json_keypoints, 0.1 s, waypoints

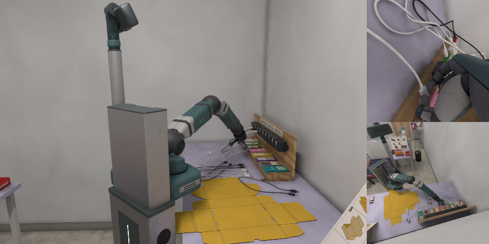R 826 113 44, 38 -40 -83, 67 74 -5, 3, tips 18 34 107, 18 57 108, 6 46 62. Base. Camera -574 -739 580, 68 71 -20, 72 -70 -3
{"arm": {"points": [780.1, 162.0, 143.1, 818.6, 105.1, 44.1, 833.9, 121.8, 43.1], "thumb": [18.1, 33.7, 106.8], "index": [18.4, 57.1, 108.0], "middle": [6.3, 45.6, 62.4]}, "base": [0.0, 0.0, 0.000]}

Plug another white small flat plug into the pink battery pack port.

{"arm": {"points": [782.9, 158.9, 144.0, 822.3, 102.8, 45.0, 835.8, 117.5, 44.1], "thumb": [20.0, 53.7, 94.7], "index": [22.4, 39.9, 95.7], "middle": [6.3, 44.8, 62.2]}, "base": [0.0, 0.0, -0.001]}
